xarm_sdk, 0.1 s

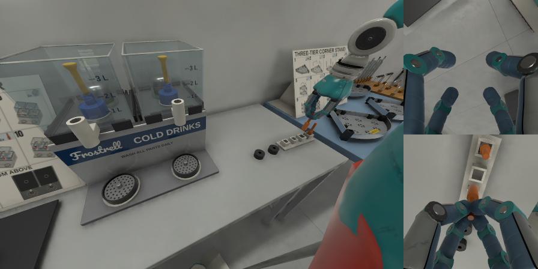R 219 -589 862, 7 0 -100, -66 75 -5, 3, tips 0 -8 123, 9 0 123, 0 9 123, -8 0 123. L 272 428 943, 1 0 -100, 0 -100 0, 45, tips 0 30 123, 29 0 123, 0 -29 123, -29 0 123. Base. Head -38 40. Camera 143 -53 1102, 60 -47 -64, -62 -79 0
right.set_servo_cartesian([219.2, -588.8, 861.9, -177.1, 3.1, -138.3])
right.set_gripper_position(19)
right.move_thumb(0.0, -7.7, 123.2)
right.move_index(8.6, 0.0, 122.6)
right.move_middle(0.0, 8.6, 123.3)
right.move_ring(-7.9, 0.0, 123.0)
left.set_servo_cartesian([271.5, 428.4, 943.3, -179.9, -0.5, 0.0])
left.set_gripper_position(305)
left.move_thumb(0.0, 29.6, 123.2)
left.move_index(29.1, 0.0, 122.9)
left.move_middle(0.0, -29.1, 122.9)
left.move_ring(-29.1, 0.0, 122.9)
base.move(0.0, 0.0, 0.0)
head.move(-38.1, 39.9)

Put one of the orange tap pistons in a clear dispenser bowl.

right.set_servo_cartesian([234.7, -561.3, 900.8, -177.1, 3.1, -139.3])
right.set_gripper_position(0)
right.move_thumb(0.0, 2.2, 117.6)
right.move_index(-3.7, 0.0, 115.4)
right.move_middle(0.0, -5.8, 114.8)
right.move_ring(5.5, 0.0, 114.9)
left.set_servo_cartesian([271.8, 428.4, 943.1, -179.9, -0.5, 0.0])
left.set_gripper_position(311)
left.move_index(29.7, 0.0, 122.6)
left.move_middle(0.0, -29.6, 122.6)
left.move_ring(-29.6, 0.0, 122.6)
base.move(0.2, 0.0, 0.0)
